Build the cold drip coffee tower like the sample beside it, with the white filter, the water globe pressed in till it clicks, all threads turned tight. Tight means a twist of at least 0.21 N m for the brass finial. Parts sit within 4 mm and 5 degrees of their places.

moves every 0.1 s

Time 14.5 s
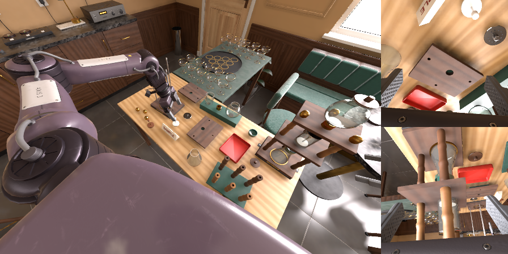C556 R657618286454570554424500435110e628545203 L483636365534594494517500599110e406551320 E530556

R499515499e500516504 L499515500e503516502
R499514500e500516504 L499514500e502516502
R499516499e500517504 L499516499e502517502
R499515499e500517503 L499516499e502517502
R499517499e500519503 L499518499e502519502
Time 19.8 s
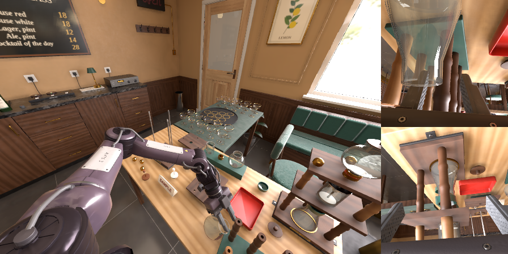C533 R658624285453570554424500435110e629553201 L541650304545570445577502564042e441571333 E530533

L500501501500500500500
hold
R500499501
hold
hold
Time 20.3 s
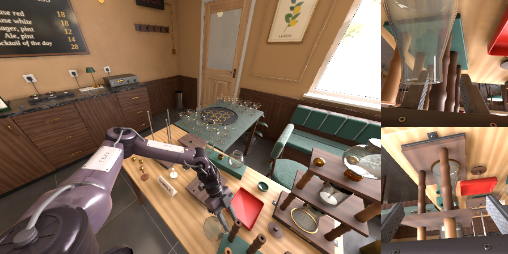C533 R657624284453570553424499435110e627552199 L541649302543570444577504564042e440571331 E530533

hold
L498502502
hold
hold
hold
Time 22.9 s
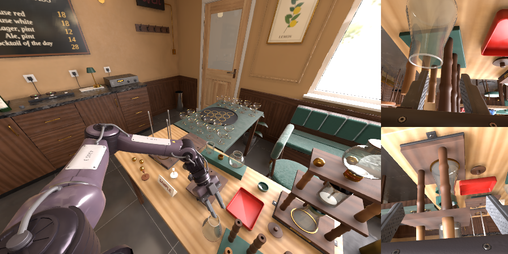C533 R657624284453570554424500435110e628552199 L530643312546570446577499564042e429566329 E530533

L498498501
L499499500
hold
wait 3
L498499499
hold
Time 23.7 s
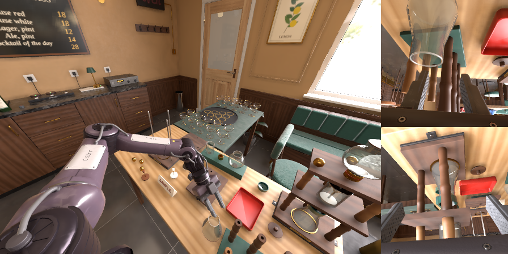C533 R657624284453570554424500435110e628552199 L530643312546570446577499564042e428565329 E530533

L498500500
hold
hold
L502498499500504500500
L507496499500508500500
L515494499500514500500
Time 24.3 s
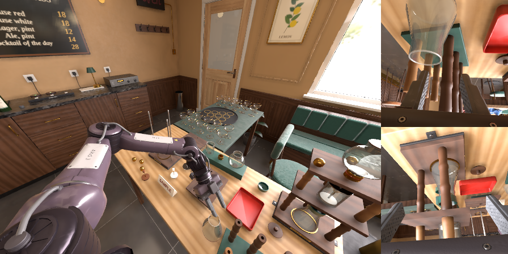C533 R657624284453570554424500435110e628552199 L531642312543570443580499560042e433565330 E530533

L520494498500519500500
L523497498500524500500
L523503497500527501500
L520511494501528500500
L516517492501528500500
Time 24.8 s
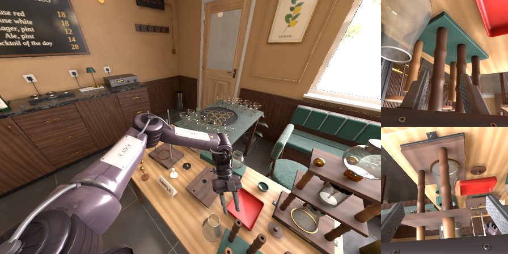C533 R657625283453570554424499435110e628552199 L543643310512570430599500517042e469559333 E530533

L508519490501524500500
L501518488501520499500
L495517488501515499500
L493514490501510500500
L493510492500505500500
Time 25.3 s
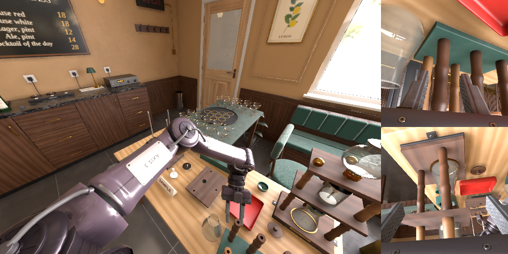C533 R657624284453570554424500435110e627552199 L545652306489571430599500484042e492558324 E530533

L495507493500502500500
L497503496500501500500
hold
hold
hold
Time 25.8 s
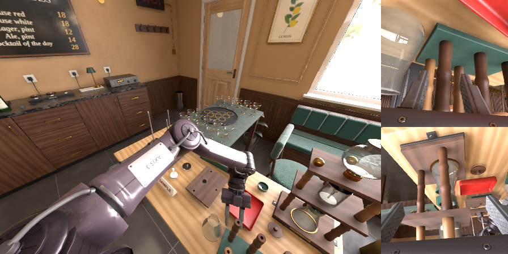C533 R657624284453570554424500435110e627552199 L544655304486571431598500480042e493559324 E530533

L498503495
L497506491
L495510487
L495513485
L496512487
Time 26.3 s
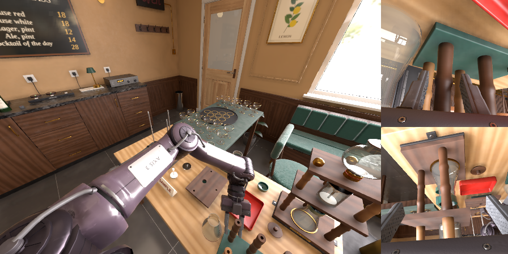C533 R657624284453570554424500435110e627552199 L543659298486571431598500480042e491563325 E530533

L496510490
L497507492e503503499
L497505493
L498502496
hold
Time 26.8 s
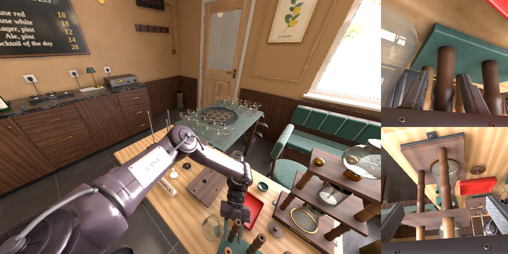C533 R657624284453570554424500435110e627552199 L542663295486571431598500480042e491565325 E530533

hold
L499499500500500500460
L499499500500500500460
L498499499500500500460
L498499499500500500461
hold
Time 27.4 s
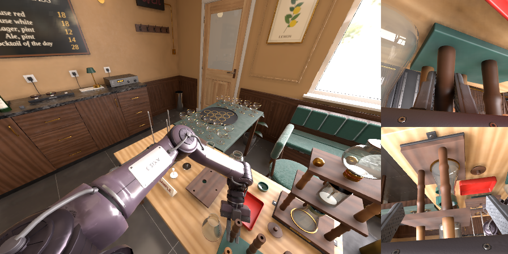C533 R657624284453570554424500435110e627552199 L542663295486571431598500480022e491565325 E530533

hold
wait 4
L498494500
L498488500
L499483499
L499481500
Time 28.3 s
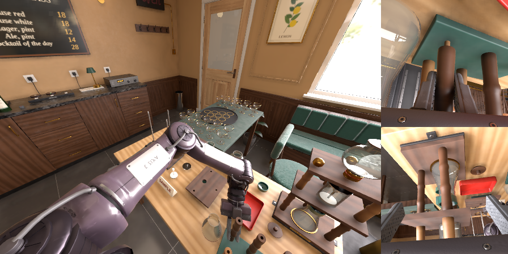C533 R657624284453570554424500435110e627552199 L542659295486571431598500480022e489562326 E530533

L499477503500497500500
L499472507500494500500
L498468517500489500500
L497466525500483500500
L493467533500478500500
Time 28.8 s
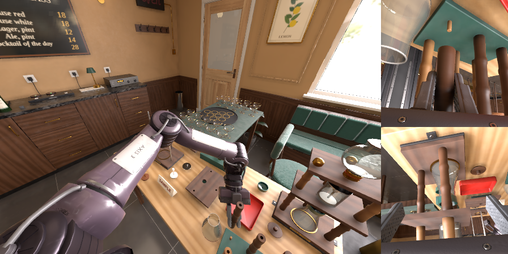C533 R657624284453570554424499435110e627552199 L542643302498571430600500498022e476555331 E530533

L489468538499475499500
L485470540499475499500
L481473540500476500500
L478475540500477500500
L476476540500477500500
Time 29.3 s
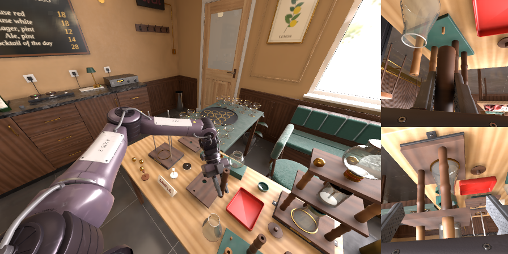C533 R657624283453570554424500435110e628552199 L535629322528571435592500539022e446553333 E530533

L474477541500477500500e458495491
L474477541500477500500
L475477542500477500500
L475477543500477500500
L476476543500476500500
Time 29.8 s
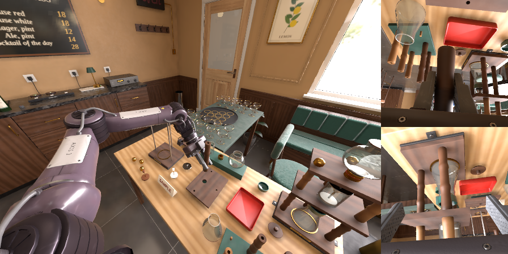C533 R657624283453570554424500435110e628552199 L519614348556571457562500579022e423552327 E530533

L476476543500476500500
L475476543500477500500
L474476543500477500500
L474476543500476500500
L474476544500476500500
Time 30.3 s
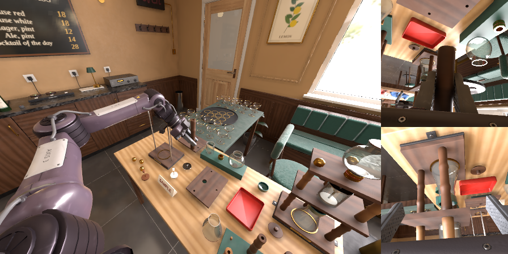C533 R657624283453570554424500435110e628552199 L505601372569571486520500598022e412552320 E530533

L473477544501477500500e493496495
L473477543501477500500e495495496
L473476543500476500500e498494498
L472476543500476500500
L472476543501477500500
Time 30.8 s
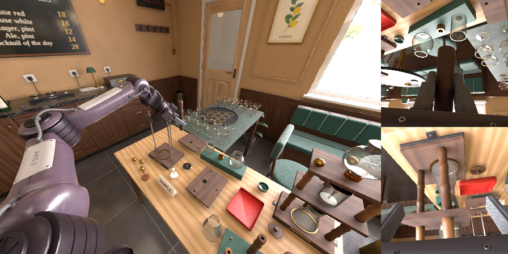C533 R657624283453570554424500435110e628552199 L490588397568571518474500597022e409550317 E530533

L472476543501476500500
L473475543500476500500
L473474542500477500500
L474476539501478501500
L475478536501480500500
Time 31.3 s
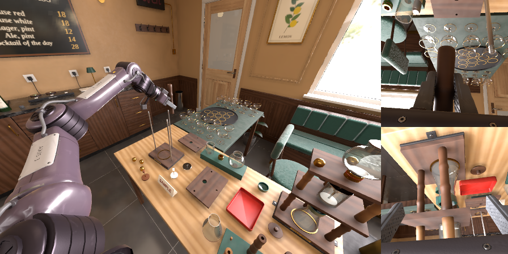C533 R657624283453570554424500435110e628552199 L474575421554571546435500576022e414546320 E530533

L479484530500483500500
L483492524500486501500
L488501517501490501500e510496504
L492509510501493500500e503501502
L495511504e501504501
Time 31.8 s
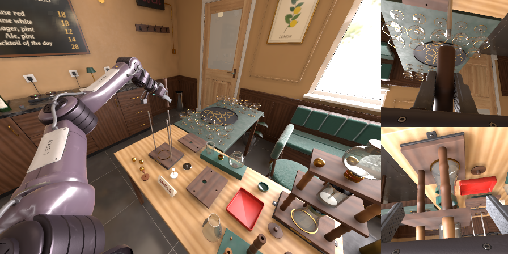C533 R657625283453570554424500435110e628552199 L466572433542571557419500559022e420543323 E530533

L498510500
L499505498
hold
hold
hold
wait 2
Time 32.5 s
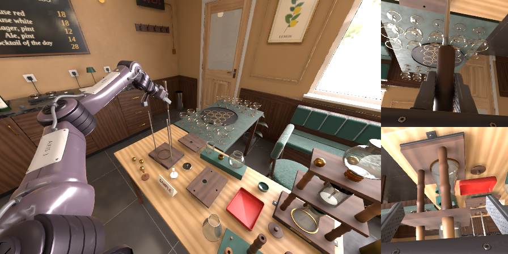C533 R657624283453570554424500435110e628552199 L465576434541571558419500558022e419544323 E530533

L501499498
hold
hold
hold
L499502499
L500505499
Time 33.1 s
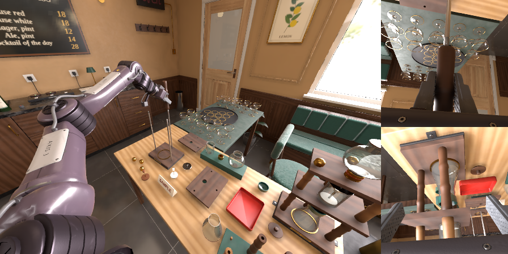C533 R657624283453570554424500435110e628552199 L466576434541571558419500558022e419544323 E530533

L500506499
L499505499
L499505499
L499506498
L499509499
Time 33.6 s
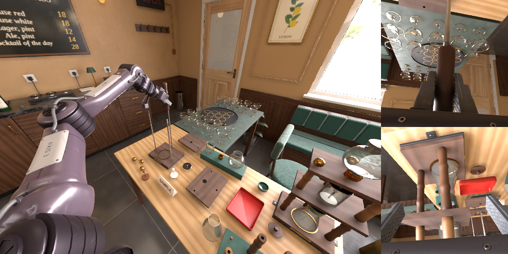C533 R657624284453570554424500435110e628552200 L466578434541570559419499558022e418545323 E530533

L499513499
L499516499
L499518499
hold
L499519500
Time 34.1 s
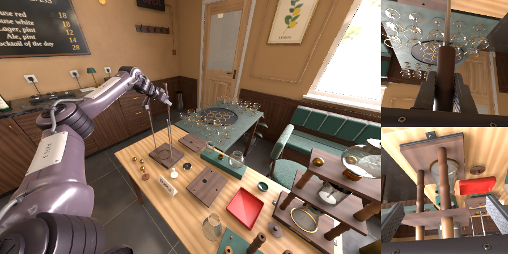C533 R658624284453570554424500435110e628553201 L466578435542568560419499558022e417546324 E530533

hold
hold
L499510500
L499502500
L499498499
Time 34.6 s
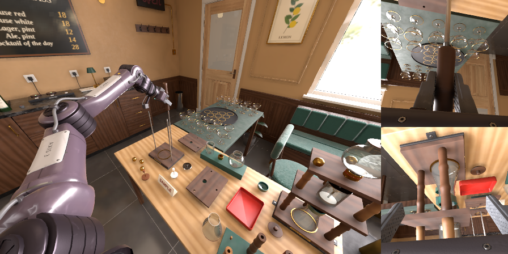C533 R658624284453570553424499435110e628552200 L466578434541570558419500558022e419545323 E530533

L499495499
hold
hold
hold
L500499499
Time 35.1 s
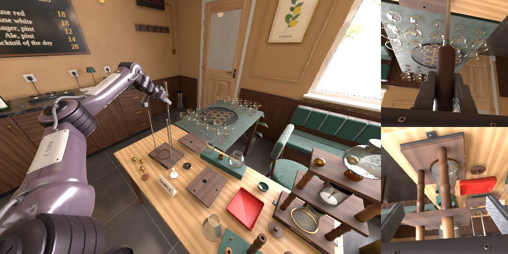C533 R657624283453570554424500435110e628552199 L465577434541571558419500558022e419544323 E530533

hold
L500500499
L500501498
L500502498
L499504498
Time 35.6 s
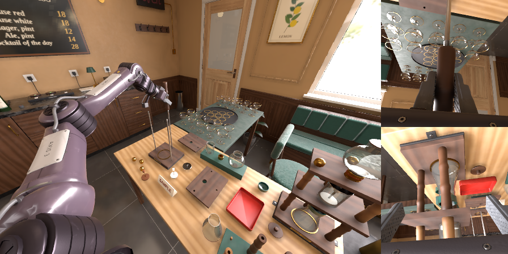C533 R657624283453570554424500435110e628552199 L466577434541571558419500558022e419545323 E530533

L499505499
L500506499
L499510499
L499513499
L499516499
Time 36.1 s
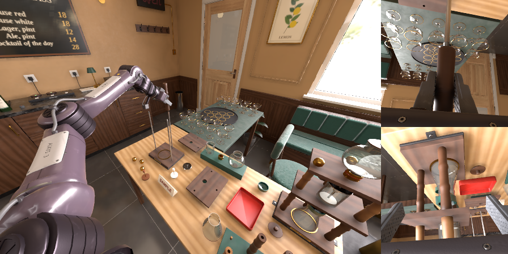C533 R657624284453570554424500435110e628552200 L466578435542569559419499558022e418546323 E530533

L499518500
L499519500
hold
hold
L499510500
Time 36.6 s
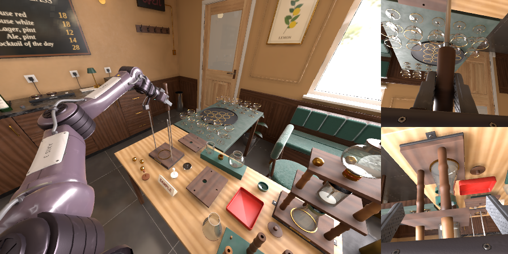C533 R658624284453570554424500435110e628553201 L466578435542569560419499558022e417547324 E530533

L499502500
L500498500
L500495499
hold
hold
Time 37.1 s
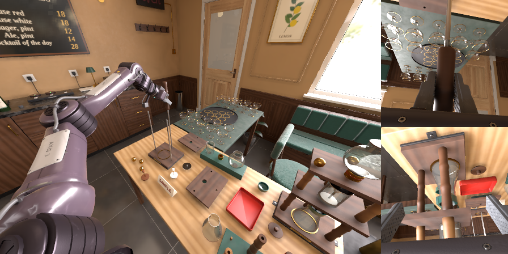C533 R657624283453570554424500435110e628552199 L466577434541571558419500558022e419545323 E530533

hold
hold
L500499500
hold
L499499498
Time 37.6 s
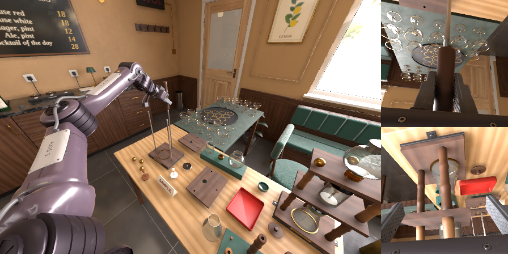C533 R657624283453570553424500435110e628552199 L466577434541571558419500558022e419545323 E530533

L499500497
L500502497
L500504498
L499505499
L499506499
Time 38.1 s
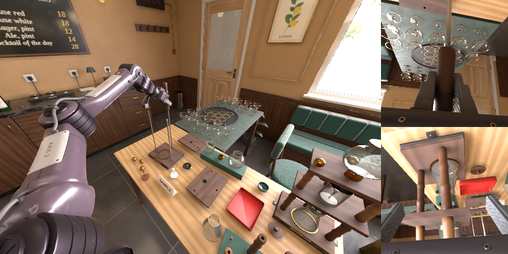C533 R657624283453570554424500435110e628552199 L466578434541570558419500558022e418545323 E530533

L499508499
L499511499
L499514499
L499517499
L499518499
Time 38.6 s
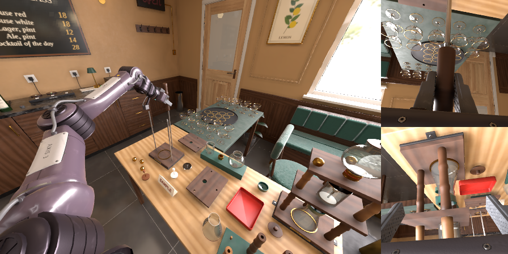C533 R657624284453570554424500435110e628553201 L466578435542568560418499558022e417547324 E530533

hold
hold
L499510500
L499502500
L499498500
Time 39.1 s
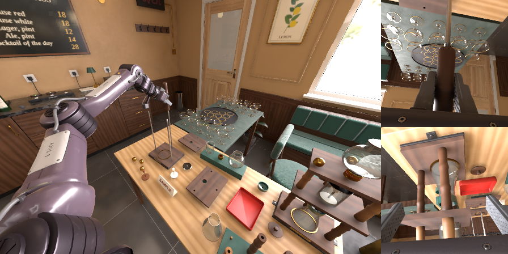C533 R657624284453570553424499435110e628552200 L466578434541571558419500558022e419546323 E530533

L500495499
Le502494500
hold
hold
L499500499
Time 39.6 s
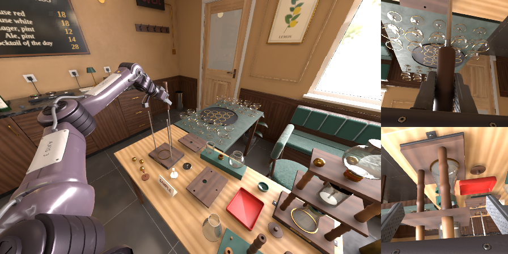C533 R657624283453570554424500435110e628552199 L466577434541571558419500558022e419544323 E530533

hold
hold
L499500499
L498501500
L499503500
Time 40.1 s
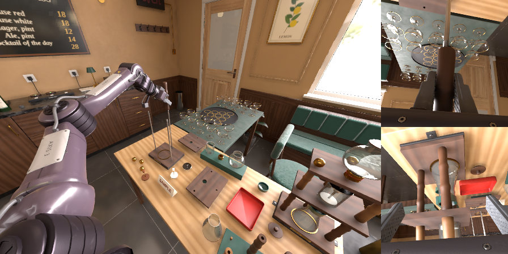C533 R657624283453570554424500435110e628552199 L466578434541571558419500558022e419544323 E530533

L499504499
L499505499
L499507499
L499510499
L499513499
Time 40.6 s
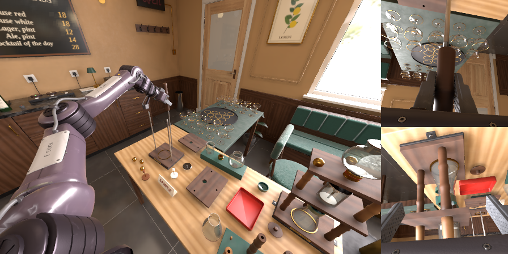C533 R657624284453570554424500435110e628553200 L466578435542569559419499558022e418546324 E530533

R499500501 L499516499
L499518500
L499519500
hold
hold
L499510500
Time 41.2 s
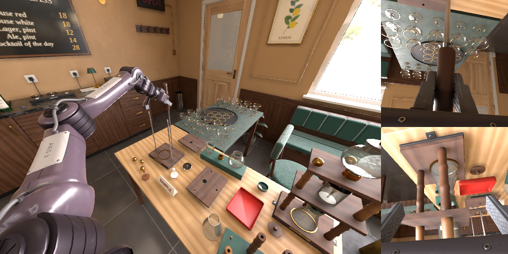C533 R657625285453570554424500435110e628553202 L466579436542568560419499558022e418546324 E530533

L499502499
L499498499
L499490499
hold
L498495498
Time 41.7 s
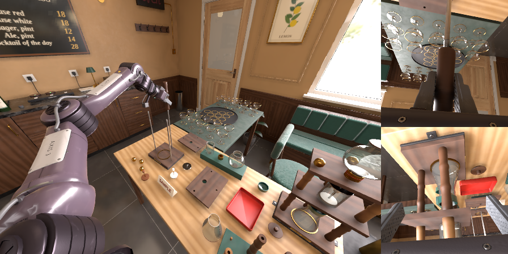C533 R657624283453570554424500435110e628552199 L466577434541571557419500558022e419544323 E530533

hold
hold
hold
hold
L499499497499500501500
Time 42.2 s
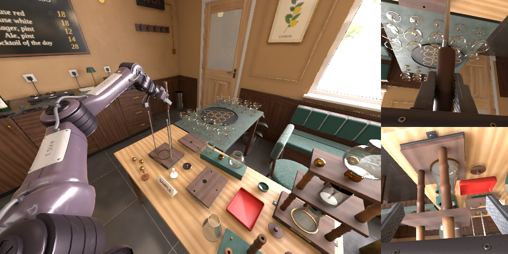C533 R657624283453570553424500435110e628552199 L466577434541571558419500558022e419544323 E530533

L498499496
L499500497
L499501497
L499500498
hold
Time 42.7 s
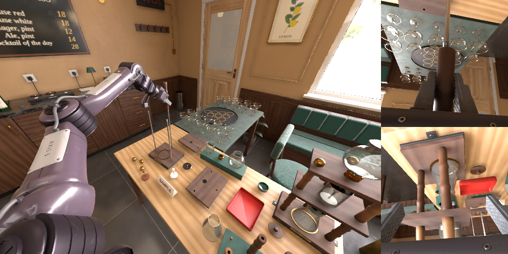C533 R657624283453570554424500435110e628552199 L465578434540572557419500558022e419544323 E530533

hold
hold
L500500498
L500501498
L499503498
L499504498
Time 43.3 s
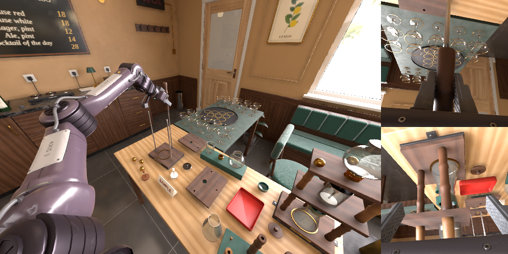C533 R657624283453570554424500435110e628552199 L465579434540571557419500558022e419545323 E530533

L500505498
L500507499499500500500
L500510499
L500513499
L500516499
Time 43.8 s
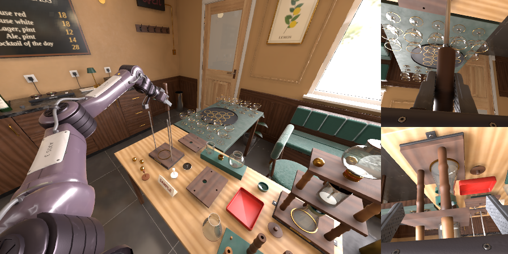C533 R657624284453570554424500435110e628553200 L466579434541570558418500558022e418546324 E530533

L499519499
hold
hold
hold
L500511499
